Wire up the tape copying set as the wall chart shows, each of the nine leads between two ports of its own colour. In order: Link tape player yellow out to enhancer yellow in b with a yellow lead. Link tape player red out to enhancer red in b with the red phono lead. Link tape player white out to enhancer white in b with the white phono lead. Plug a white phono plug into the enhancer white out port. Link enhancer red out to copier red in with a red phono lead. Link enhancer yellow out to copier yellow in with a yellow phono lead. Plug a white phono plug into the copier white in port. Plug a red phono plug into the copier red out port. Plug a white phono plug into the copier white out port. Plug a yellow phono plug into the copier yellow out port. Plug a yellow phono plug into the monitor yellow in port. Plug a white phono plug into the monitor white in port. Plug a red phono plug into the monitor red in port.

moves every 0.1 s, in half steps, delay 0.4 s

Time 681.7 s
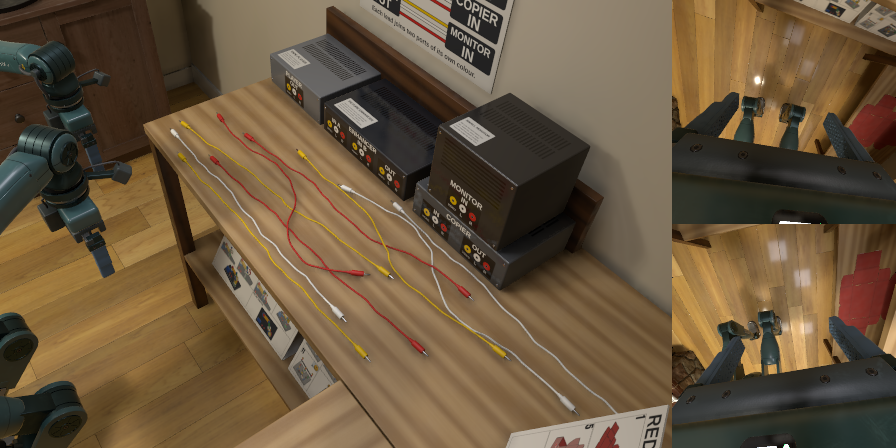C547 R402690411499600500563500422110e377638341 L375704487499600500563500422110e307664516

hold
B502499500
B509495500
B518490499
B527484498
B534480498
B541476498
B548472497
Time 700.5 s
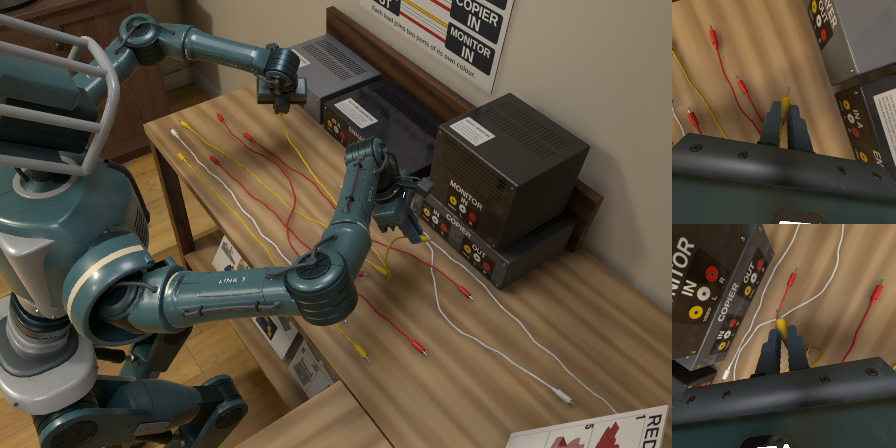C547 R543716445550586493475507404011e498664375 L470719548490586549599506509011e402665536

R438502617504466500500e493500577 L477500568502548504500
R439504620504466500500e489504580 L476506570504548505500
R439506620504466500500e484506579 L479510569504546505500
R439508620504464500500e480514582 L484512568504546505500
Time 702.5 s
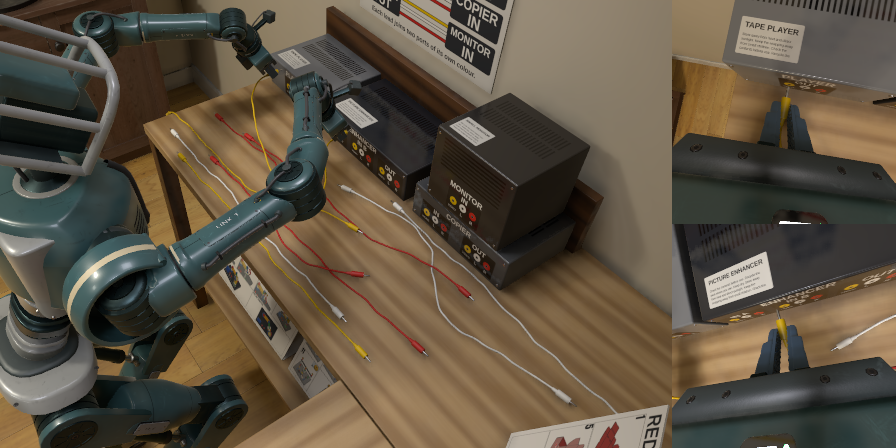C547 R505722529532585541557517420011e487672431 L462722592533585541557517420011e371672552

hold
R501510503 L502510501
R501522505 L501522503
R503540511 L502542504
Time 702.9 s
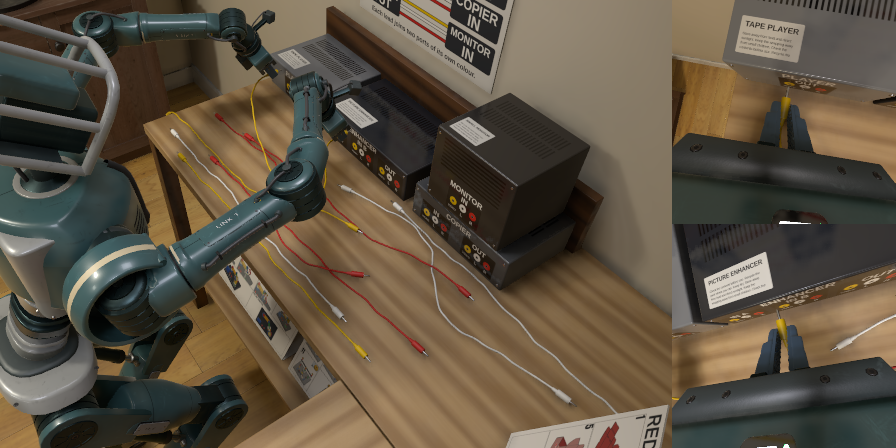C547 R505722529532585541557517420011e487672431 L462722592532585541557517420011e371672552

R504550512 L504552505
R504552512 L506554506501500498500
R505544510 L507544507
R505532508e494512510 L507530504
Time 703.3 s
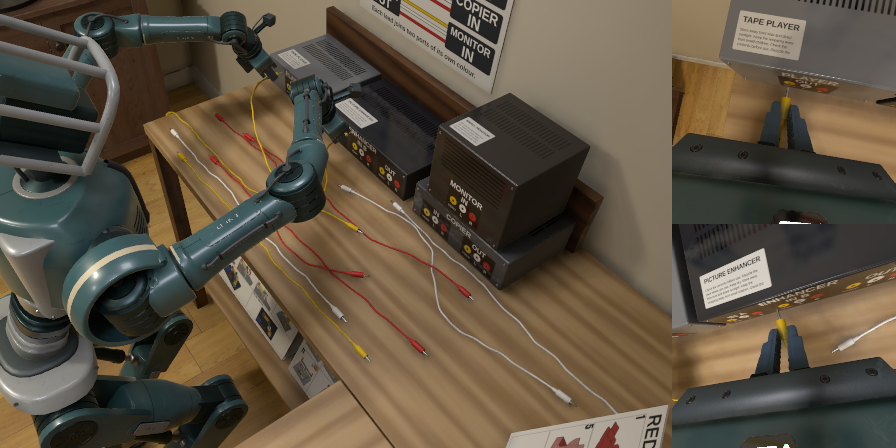C547 R506725530532585541557517420011e486673431 L462725592532585541557517420011e371673552

R504520505 L505516503e508500498
hold
L500500500
hold
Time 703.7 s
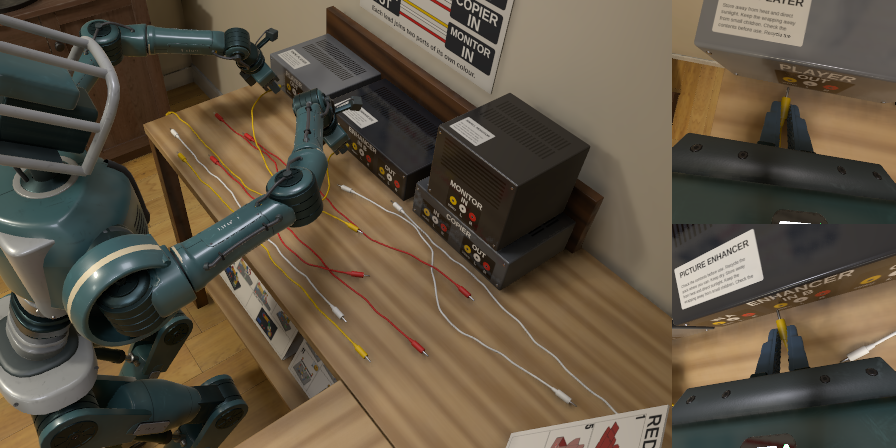C547 R506734532532585541557517420011e485679434 L463735593533585541557517420011e372678553

hold
R505502503 L504502505
R510506506 L511506509499500502500
R514508508500502500500 L513508510
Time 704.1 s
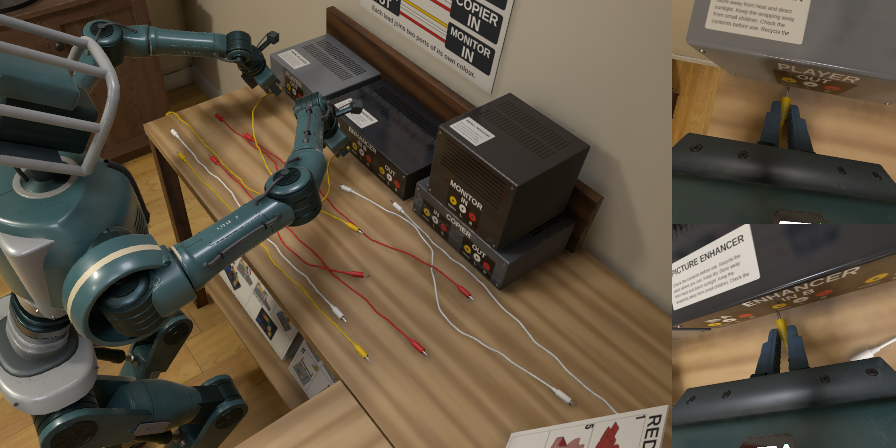C547 R507736532532585541557517420011e485680435 L463737594533585541557517420011e374678553

R515506509 L513506510
R523502512 L514502511
R531498514 L516500512
R539492517 L519500514
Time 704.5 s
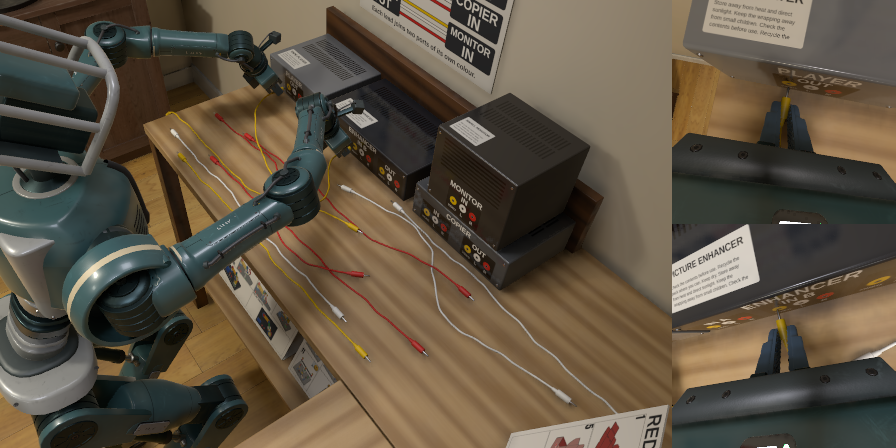C547 R508737533532586541557517420011e484680436 L465738595532585541557517420011e375678552

R542492519 L523500516
R537492516 L519500514
hold
hold
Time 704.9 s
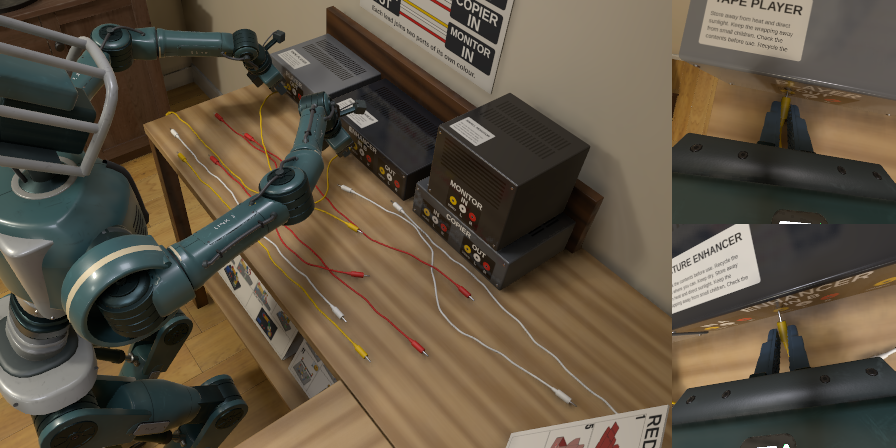C547 R508738535529587539557517420011e482683438 L467738597532586540557517420011e379679551

hold
hold
R525496506
hold
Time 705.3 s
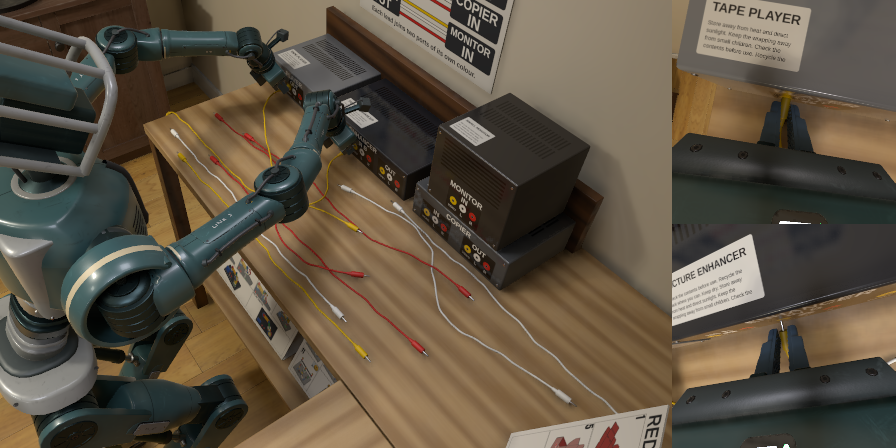C547 R510738536530587539557517420011e480684441 L468738597531586540557517420011e382680550

hold
R525496506
hold
hold
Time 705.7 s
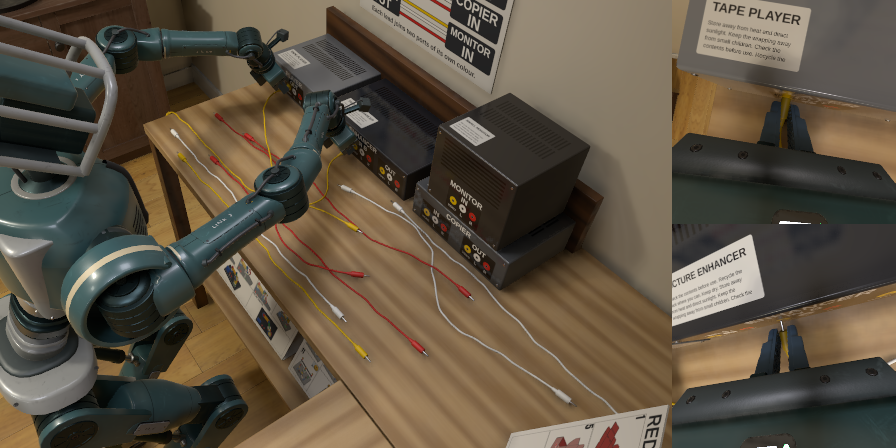C547 R510738536530587539557517420011e480684441 L468738597531586540557517420011e382680550

hold
R524496507
R525496508
R525496508506502494500
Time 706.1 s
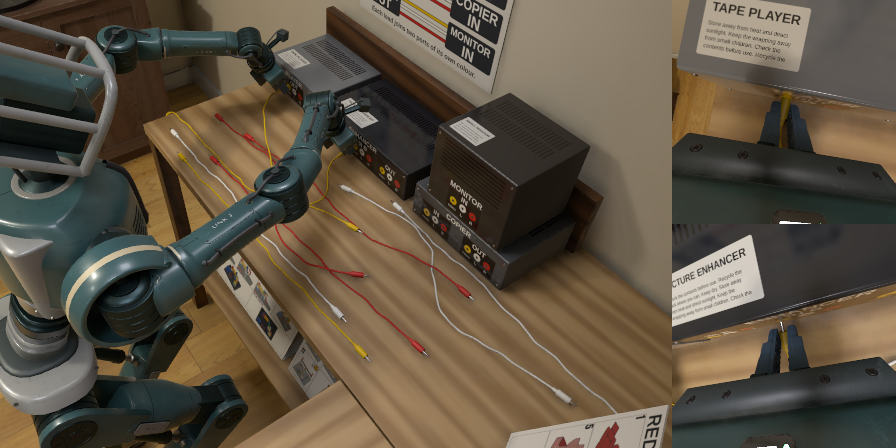C547 R511738536530587540557517420011e480684441 L468738597531586540557517420011e382680550

R525494506
hold
hold
R523494505
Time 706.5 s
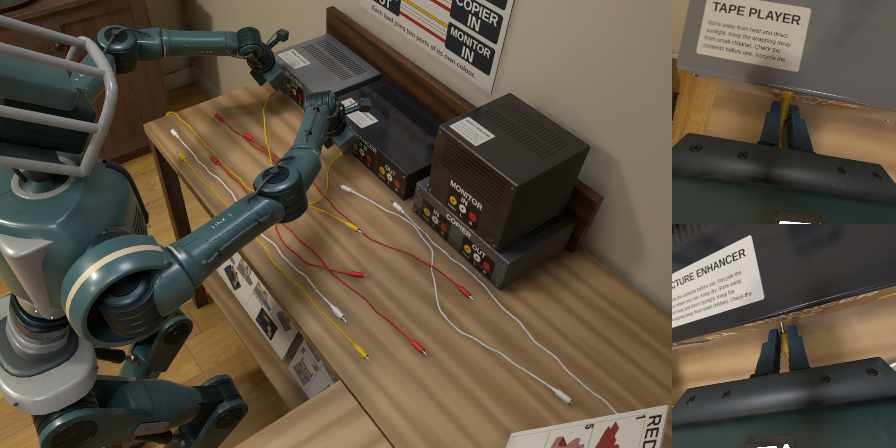C547 R511739537530587539557517420011e479685442 L468738597531586540557517420011e382680550

hold
hold
hold
hold
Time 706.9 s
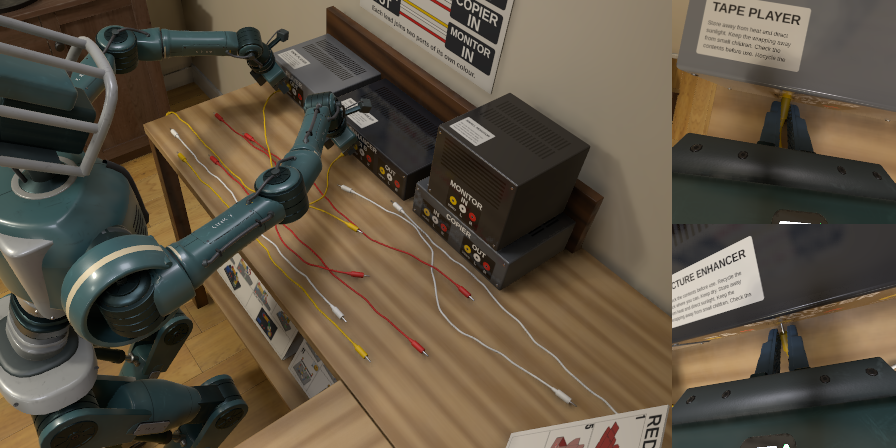C547 R511739537530586540557517420011e480685441 L468738597531586540557517420011e382680550

R524494507
R526496511
R525494508
hold
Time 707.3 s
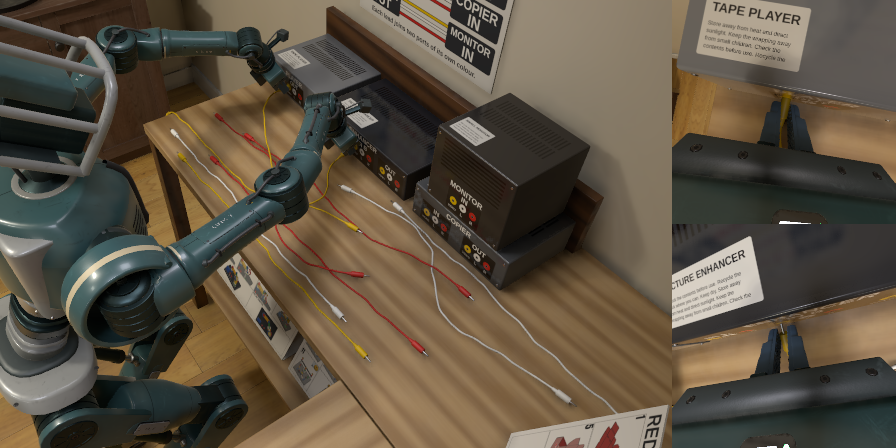C547 R511739537530586540557517420011e480685441 L468738597531586540557517420011e382680550

hold
R521496504
hold
hold
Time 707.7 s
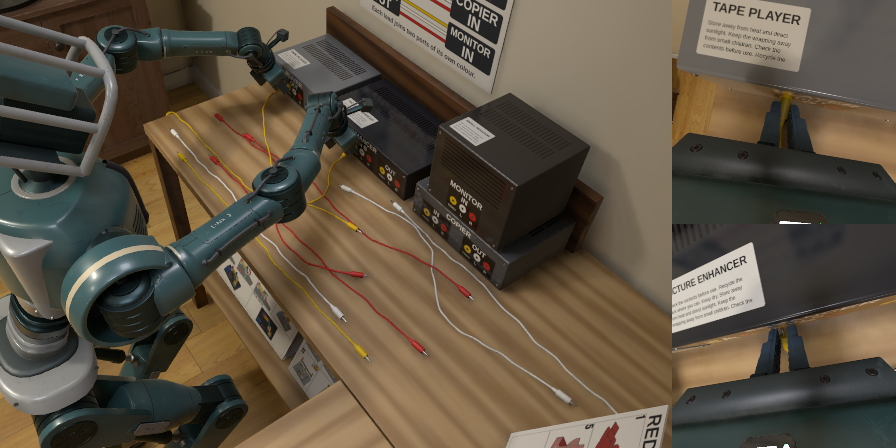C547 R512739538531586541557517420011e479685442 L468738597531586540557517420011e382680550

hold
R520496505
hold
hold
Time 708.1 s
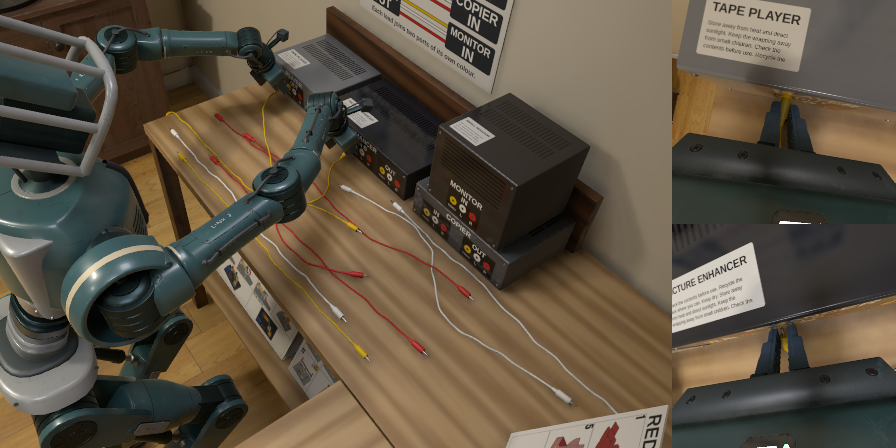C547 R512739538530586541557518420011e479685442 L468738597531586540557517420011e382680550

R509498501501502498500
R501498498500500500500
R498500499
hold
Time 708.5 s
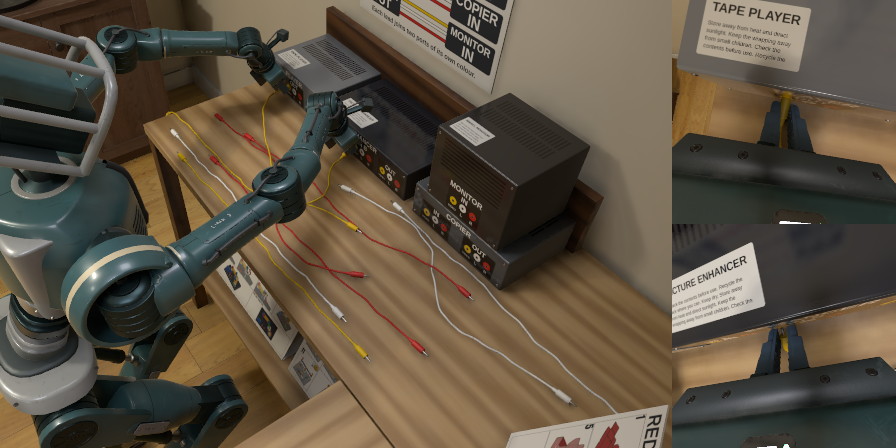C547 R512739538530586541557517420011e478685442 L468738597531586540557517420011e382680550

hold
hold
hold
hold
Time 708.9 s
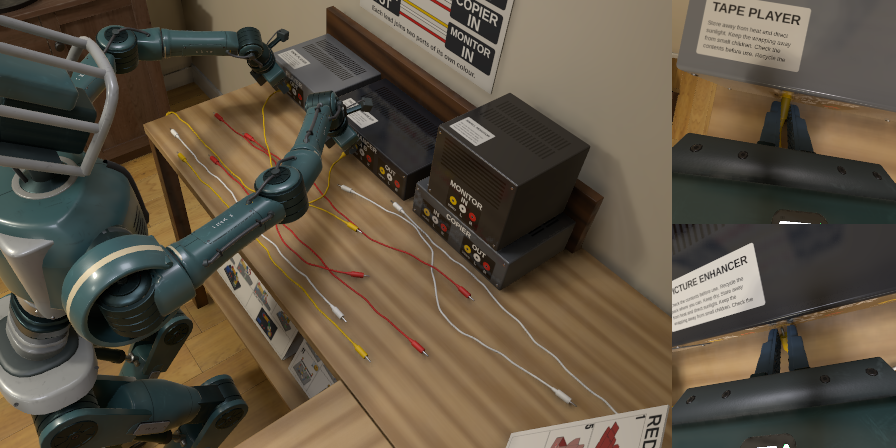C547 R512738537531586541557517420011e479685442 L468738597531586540557517420011e382680550

R502506501
hold
hold
R502504504
